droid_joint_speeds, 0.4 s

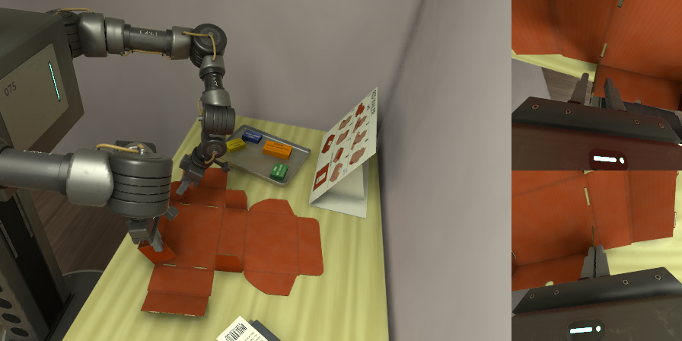R joints 89 -1 -120 120 -70 -28 25, 393 -56 85, 25 1 -97, 8 -100 1, 2. L joints 86 23 -119 98 -66 20 -12, 388 190 73, -47 -4 -88, 9 -100 0, 30. Torso joints 784. Base. Camera 661 -691 917, -4 77 -64, 99 12 8

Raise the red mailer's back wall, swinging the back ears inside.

[-0.01, 0.13, 0.09, -0.21, 0.13, 0.34, -0.38, 1.00, 0.05, -0.13, -0.07, -0.52, 0.00, 0.02, -0.34, 0.73, 0.000, 0.000, 0.000, 0.000]
